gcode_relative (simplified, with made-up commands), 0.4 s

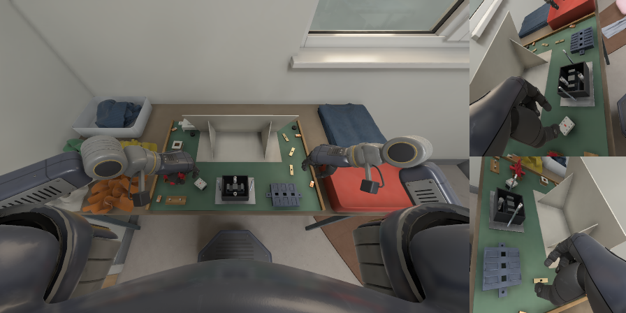R 341 -267 987, 0 0 -100, 57 82 0, 18, tips 15 24 125, 16 70 126, 6 43 74, -10 40 66, -21 39 59. L 309 152 1002, 0 0 -100, -51 86 0, 13, tips 15 -27 125, 15 -67 125, 6 -44 74, -10 -41 66, -21 -39 59. Base. Head 0 58. Camera 100 0 1474, 53 0 -85, 0 -100 0

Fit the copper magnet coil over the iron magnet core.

T1 G91 G1 X0.0 Y0.0 Z0.0 A0.0 B0.0 C0.0 S17.4
T2 G91 G1 X72.6 Y38.4 Z-1.0 A0.1 B0.2 C12.6 S38.3
T2 M100 (thumb) -0.1 10.2 0.0
T2 M100 (index) 0.0 -10.2 0.0
